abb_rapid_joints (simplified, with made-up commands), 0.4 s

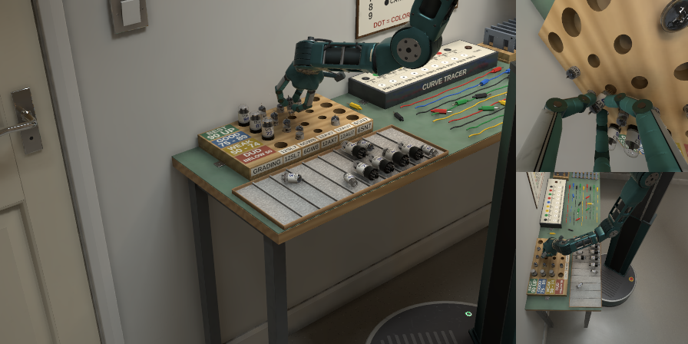R joints 35 12 70 -59 -64 -68, 400 -362 80, 26 -42 -87, 51 82 -24, 17, tips 0 -19 153, 11 7 151, -16 9 152. Torso joints 824. Base. Camera 588 1357 859, -4 -87 -49, -100 8 -4
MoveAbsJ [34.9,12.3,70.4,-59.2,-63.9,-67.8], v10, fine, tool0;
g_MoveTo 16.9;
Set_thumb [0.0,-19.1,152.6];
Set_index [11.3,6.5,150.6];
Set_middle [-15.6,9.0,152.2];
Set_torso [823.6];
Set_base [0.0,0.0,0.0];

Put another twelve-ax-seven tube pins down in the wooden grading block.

MoveAbsJ [34.0,12.2,66.6,-63.0,-62.4,-62.1], v40, fine, tool0;
g_MoveTo 1.9;
Set_thumb [0.0,-15.5,151.3];
Set_index [11.2,6.3,150.6];
Set_middle [-10.6,7.0,150.2];
